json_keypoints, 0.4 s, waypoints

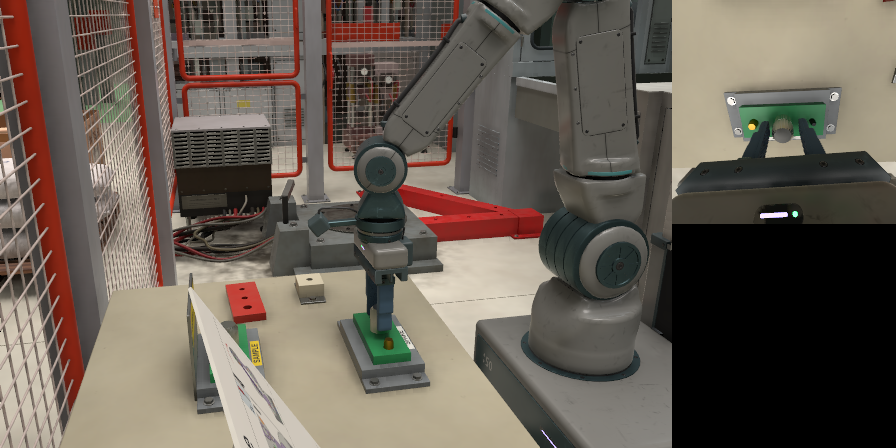R 350 -62 64, 0 1 -100, 4 -100 -1, 41. Base. Camera 565 740 483, -18 -93 -32, -98 19 -1
{"arm": {"points": [350.5, -62.9, 183.9, 348.9, -31.7, 64.1, 351.6, -92.7, 63.7]}, "base": [0.0, 0.0, 0.000]}

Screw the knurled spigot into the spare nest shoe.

{"arm": {"points": [350.9, -62.4, 183.8, 327.3, -42.0, 64.0, 373.3, -82.2, 63.7]}}
